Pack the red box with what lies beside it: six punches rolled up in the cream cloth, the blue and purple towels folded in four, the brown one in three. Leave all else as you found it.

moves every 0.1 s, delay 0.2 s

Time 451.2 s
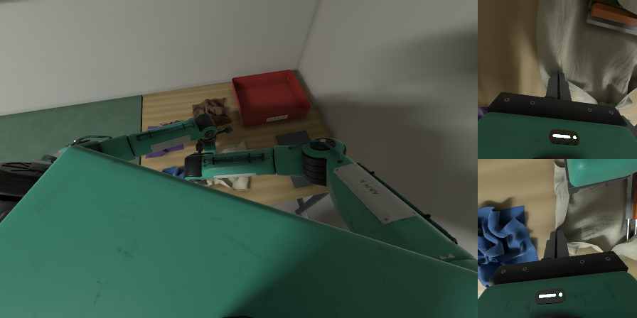C562 R462689328494597525598500521002e553605305 L469694358500600500521500402002e391619312 E518562

R502487498 L494488499498500499500
R502486498499500500500 L494487499497501499500
R503485499499500500500 L495485499
R504484499499500499500 L496484499498500500500
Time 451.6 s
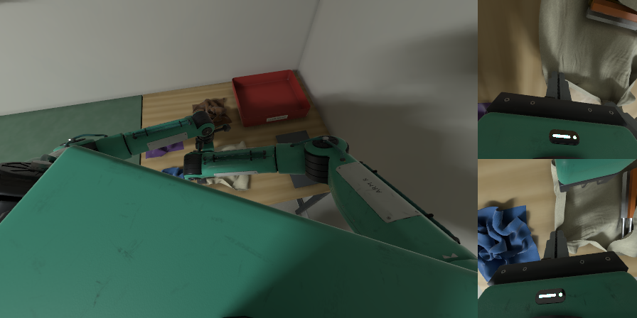C562 R463685328494597524598501521002e554604305 L467690358501600498521498402002e389618312 E518562

R505483499499500499500 L497483499497500500500
R506483499498500500500 L498482499496500499500
R508482499498500500500e508489506 L500480499496500499500
R509482500498500500500 L503479499497501499500
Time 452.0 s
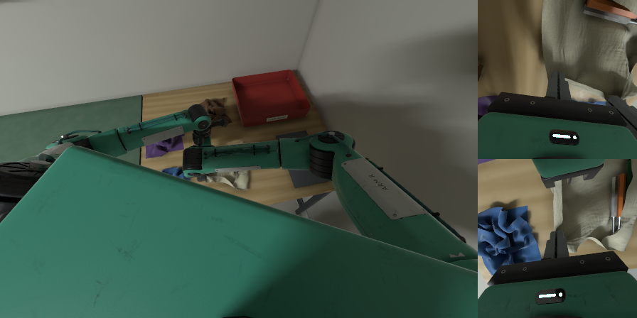C562 R464679328495597523598500521002e556601307 L466684358502600494520494402002e386615313 E518562

R510481499 L505479500497501500500
R511482500498500499500 L506479500496500500500
R513483500 L508479499496500499500
R514483500498500500500 L510479500497501499500
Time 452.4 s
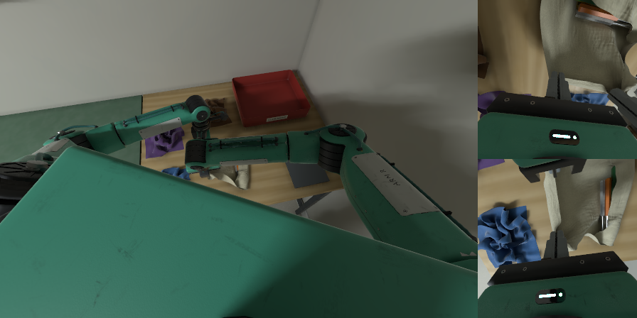C562 R468671328495598520598501521002e561597309 L467676358503599489520488403002e386612315 E518562

R515484500498500500500 L512480500497501499500
R516484501 L514480500496500499500
R516486500498500499500e514489504 L515483500496500499500
R517487500 L515484500496500499500
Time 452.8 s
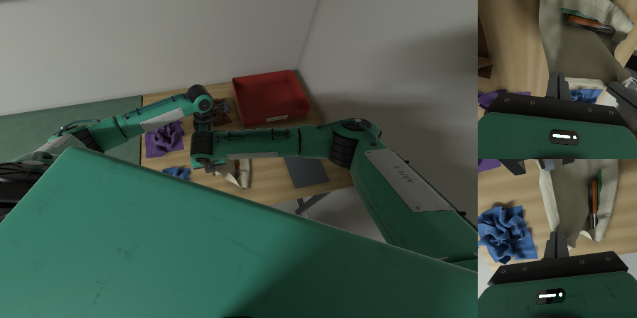C562 R474665329496598517598501520002e566594311 L471667359504599484519483403002e388611319 E518562

R517488500498499500500 L516485500496501499500
R518489501498500500500 L517486501497501500500
R518491500498500499500 L518489501497500500500
R518493500 L518491500497500499500
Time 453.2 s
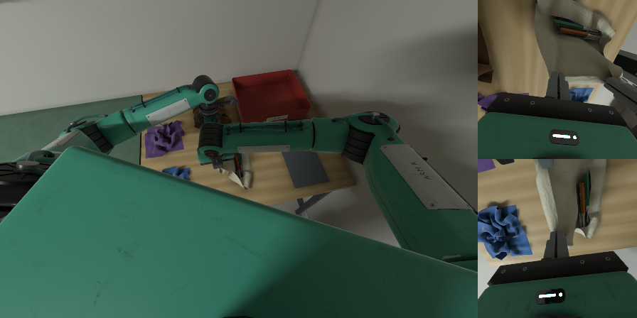C562 R480660329496599515598501521002e573590312 L476661359505598478518478404002e394612323 E518562

R517494500499500500500 L517492500497500499500
R516495500498500500500 L516494500497500499500
R515496499 L516495501498501499500
R514497499499500499500 L514497501498501500500
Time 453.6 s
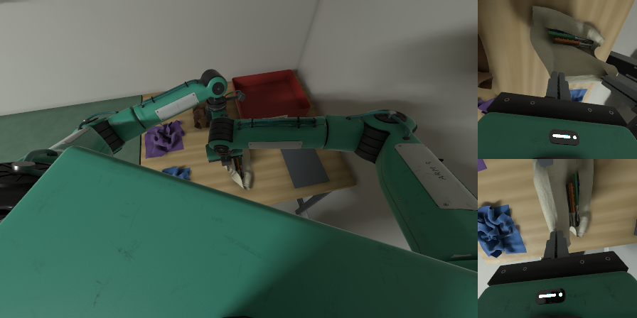C562 R488657330497599513598501520002e580588311 L484657360506596473518473405002e400613326 E518562

R513498499 L513498500498500500500
R511499499499500500500 L511499500
R507499499 L506499499499500499500
L502498499
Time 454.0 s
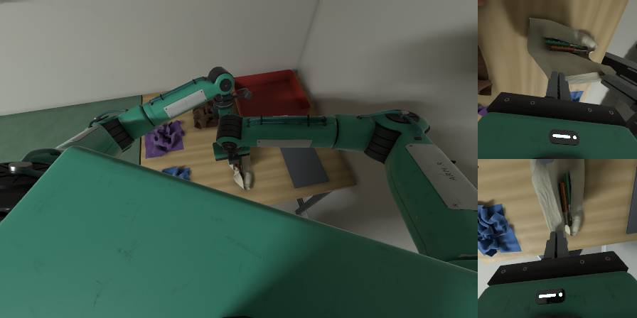C562 R493656330498599511598500520002e585587310 L490656361506595470517470406002e406613329 E518562

L500499499500500500500
hold
hold
hold
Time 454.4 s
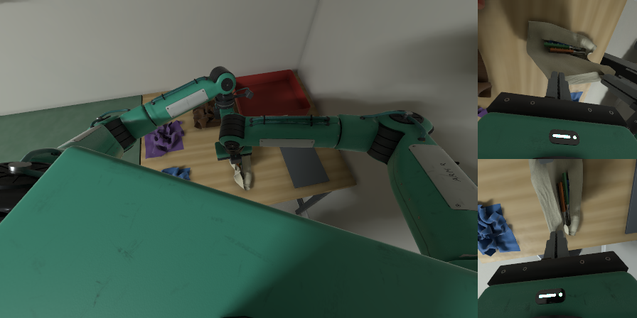C562 R494656330497599510598501521002e587587310 L491656361507595470517469406002e407614329 E518562

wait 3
Re500519492
Re500535485
Re498541481
Re495539480
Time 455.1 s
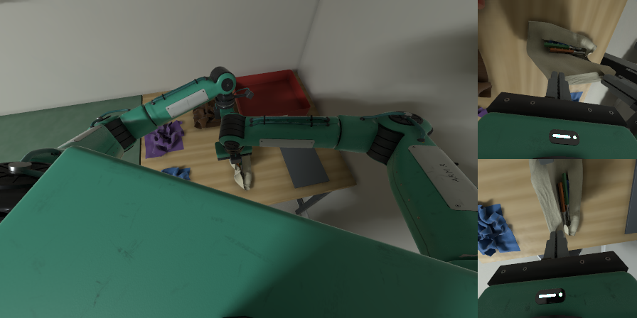C562 R494656330497599510598501521002e587590309 L491657361507595470517469406002e407614329 E518562

Re493538479
Re491536478
Re488535478
Re486532478
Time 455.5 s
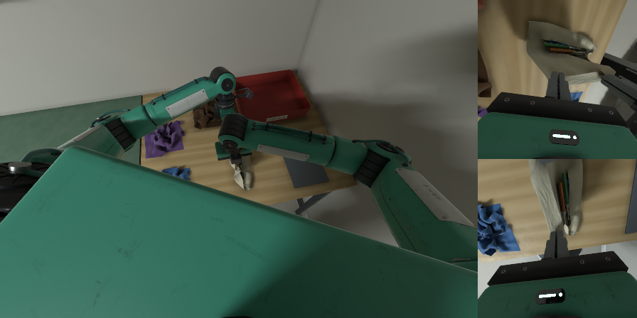C562 R494656330497599510598501521002e585606300 L491657361507595470517469406002e407614329 E518562

Re489522484
hold
hold
hold
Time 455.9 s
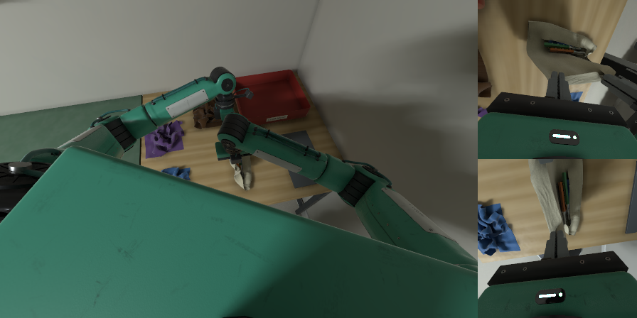C562 R494656330497599510598501521002e581619292 L491657361507595470517469406002e407614329 E518562

R505499499 L505499500
R510499500499500500500 L509498500
R513499501 L513499500
R514500501 L514500501
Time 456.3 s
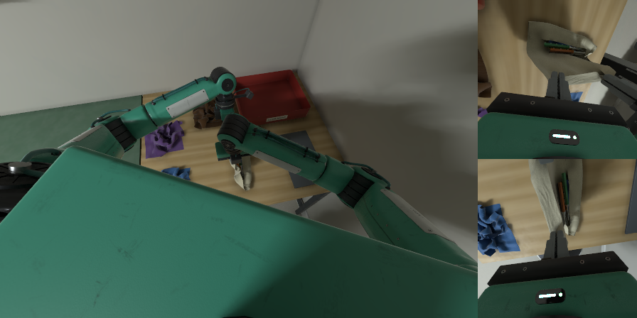C562 R495656330497599511598500521002e581620291 L491657361507595470517469406002e408614329 E518562

R515501501 L515500501
R517502501499500499500 L515501501
R517502501 L517502501
R518504501499500500500 L517503501
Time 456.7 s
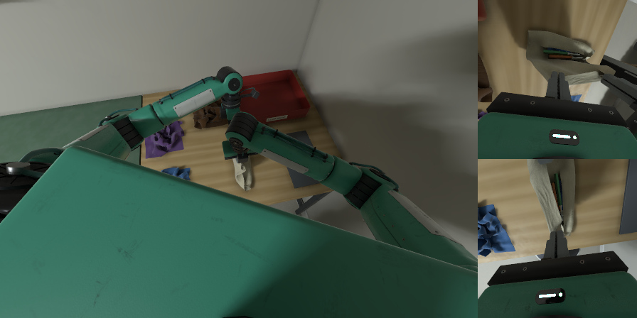C562 R501657332497599510598501520002e586619290 L497657362507595470517469406002e413615331 E518562

R518505501499499500500 L518505501
R519506501 L518506501
R519507502499500500500 L518507502
R519510501 L518508502
